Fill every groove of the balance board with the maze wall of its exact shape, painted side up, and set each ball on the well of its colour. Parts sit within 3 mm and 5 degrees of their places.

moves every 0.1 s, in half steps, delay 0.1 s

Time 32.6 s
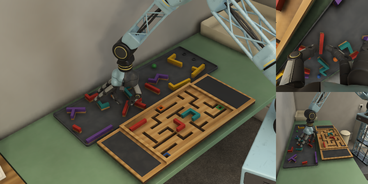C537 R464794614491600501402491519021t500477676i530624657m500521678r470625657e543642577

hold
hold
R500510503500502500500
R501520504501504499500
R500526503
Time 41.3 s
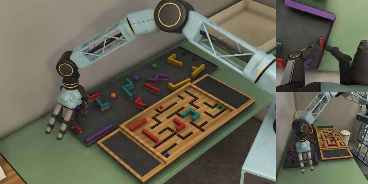C537 R413794585494600494437491423020t500477676i530620661m500521679r470624657e518672572

R500500500
R499510501
R497518503i500502498
R499526501499498499500
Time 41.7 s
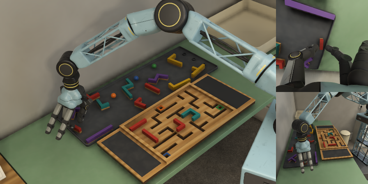C537 R413794585494600494437491423020t500477676i530623659m500521679r470624657e518672572

R499524501t500503500i500502498m500497500
R500518500t500506500m500494500
R500512500
Rt500506500m500494500
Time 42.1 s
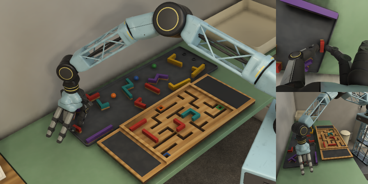C537 R412799586495600493438491422016t500479676i530623659m500518679r470624657e517676573

Rt500506500m500494500
Rt500503499i500502498m500495498r500499501
Rt500504497i500498502m500491495r500495504
Ri500494505r500493506
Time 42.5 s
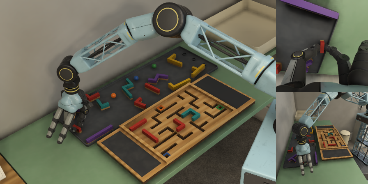C537 R413800586495600493438491422009t500483677i530622659m500516680r470624657e516676573

Rt500507497i500493506m500489496r500492506
R503496500t500507498i500494505m500490497r500492506
R513484504499500501500i500496503r500492506
R530468509499502501500i500497502r500492505
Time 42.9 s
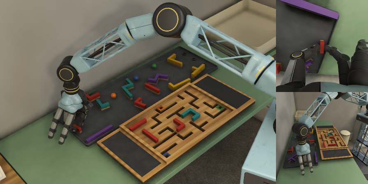C537 R413800586495600493438491422008t500483676i530615665m500515678r470615664e517676573

R560442522497504503500i500498501r500492505
R587426531496504501500r500493504
R611436541493504502500r500493504e598416548
R625460544493506502500e605428552
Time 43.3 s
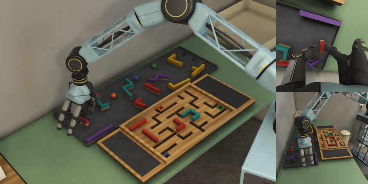C537 R424790589493599492437489423008t500483676i530607671m500515679r470606671e527663578

R632484545492506500500
R634492543492506500500
R632500545493506502500
R634502546493506502500
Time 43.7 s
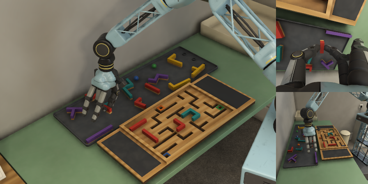C537 R450784598491599487434485427008t500483676i530606672m500515679r470601673e548650587

R634500546493506502500
R632498545492506500500
R631500543492506500500
R631500546493506502500
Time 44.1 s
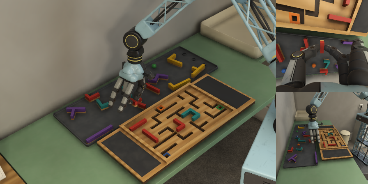C537 R477784607489598484431480430008t500483676i530606672m500515679r470601673e570642594

R631500546492506503500
R631500543492506503500e615494520
R626500542493506502500e609498514
R618500539494506500500
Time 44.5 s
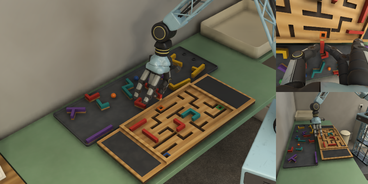C537 R504784616486597479428475435008t500483676i530606672m500515679r470601673e593639598

R594500533496504501500
R570502523496504501500
R538506515
R516508507
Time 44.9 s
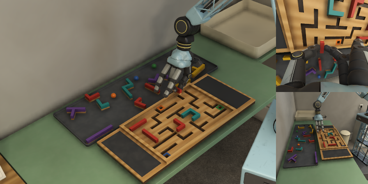C537 R525785623483596476427472438008t500483676i530606672m500515679r470601673e610639599

hold
R500502500
hold
hold
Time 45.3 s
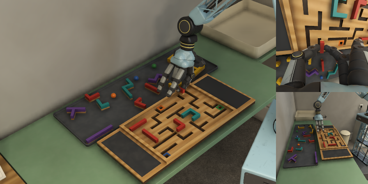C537 R527786624483596476426472439008t500483676i530606672m500515679r470601673e611639600

hold
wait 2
R501512499501500499500
R501522499
R500524497501500499500
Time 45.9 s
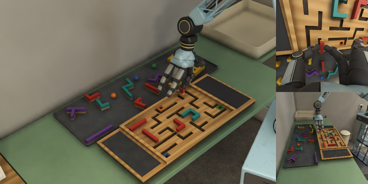C537 R527786624484596476426472438008t500483676i530606672m500515679r470601673e611640600

R500518497
R501514496
R501512499
R497508503
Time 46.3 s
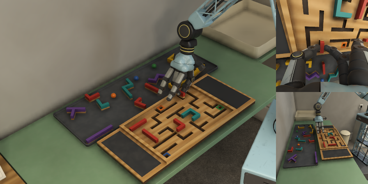C537 R527791623484596477426473438008t500483676i530606672m500515679r470601673e609641601

R494504506
R497502506
R501502504501500499500
R501502501510500496500
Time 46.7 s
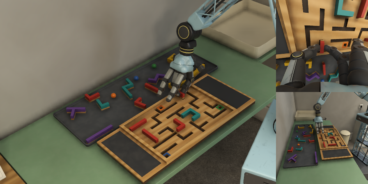C537 R527792624485596477426473438008t500483676i530606672m500515679r470601673e608643602

R497504494517500491500
R496502490522500488500
R494504492522500488500t500505499i500504497m500492498r500499500
R497500494517500491500t500502499i500501499m500497499
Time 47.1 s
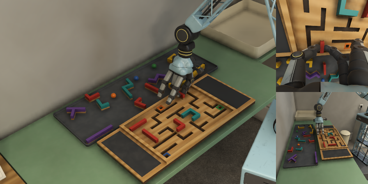C537 R527793624489599487425483436008t500483676i530606672m500515679r470601673e600637597

R499500496510500496500t500499500i500501500m500500499r500501500
Rm500501500r500501500
R499500499501500499500t500499500
Rt500499500i500501499m500501500
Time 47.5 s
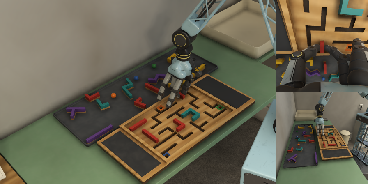C537 R526793623493600495424491435011t500482676i530605672m500516679r470601673e593632592

Rt500497499i500502499m500503499r500501499
Rt500496499m500504499
Rt500497500i500505497r500507496
Ri500510493m500501500r500514492
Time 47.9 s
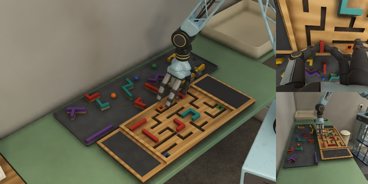C537 R526793623494600495424492435016t500480676i530608671m500519678r470602673e592632592

Ri500507495r500517489
R501498501i500506495r500513490
R501486501i500505496
R499474504500504500500i500505496r500505496
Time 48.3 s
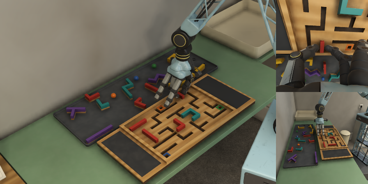C537 R526793623494600495424492435019t500478676i530614666m500520678r470619662e592632592

R488470519500514500500i500506495r500506494
R475476540500526500500t500499500i500505496m500501500
R458488568500544500500i500505496
R447496591500560500500i500505496r500503497
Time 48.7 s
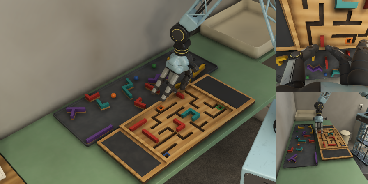C537 R524788627493600496418492443019t500478676i530618663m500520678r470620661e592630591

R438500607500570500500i500505496r500503497
R435502613500574500500i500504496r500506495
R436504611500574500500
R439510605501570501500i500503497r500505496e439558522
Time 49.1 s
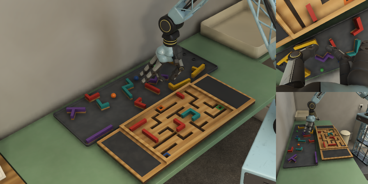C537 R512787648492600498401492487020t500477676i530622659m500521678r470619662e581638594

R452522584501556501500i500504496r500503497
R465532561503540500500
R481532534503522500500
R492522514503510500500i500505496
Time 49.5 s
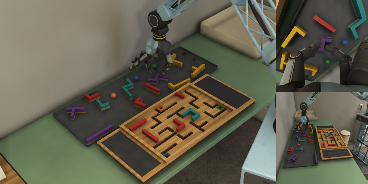C537 R502791666492600501404492528020t500477676i530622660m500521678r470624658e570650599

R500510503
R501504499501500501500i500503497
Ri500500499
Ri500499501
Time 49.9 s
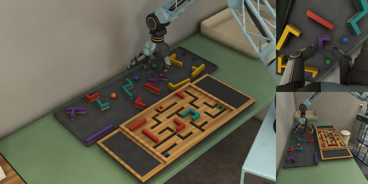C537 R500794668492600502406491532020t500477676i530625656m500521678r470625657e568653600

hold
hold
R501508499
R504518496500498500500
